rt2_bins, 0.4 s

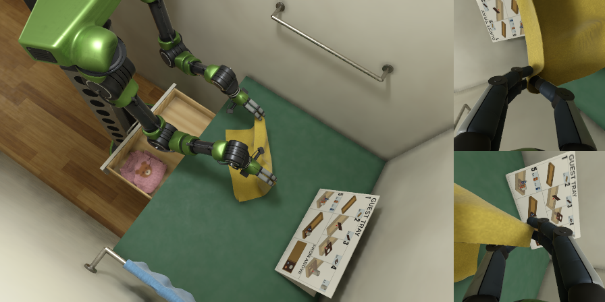R 672 -364 998, 85 -25 -46, 35 -38 86, 0, tips 0 -2 144, 12 5 148, -12 4 147. L 594 -91 999, 86 -38 -35, -20 39 -90, 0, tips 0 5 145, 12 -2 147, -12 -2 147. Base. Camera 443 -700 2170, 3 34 -94, 98 15 9

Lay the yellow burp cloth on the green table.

0 142 132 112 124 140 128 255 128 128 128 128 128 128 128 128 128 142 132 112 125 138 128 255 128 128 128 128 128 128 128 128 128 128 128 128
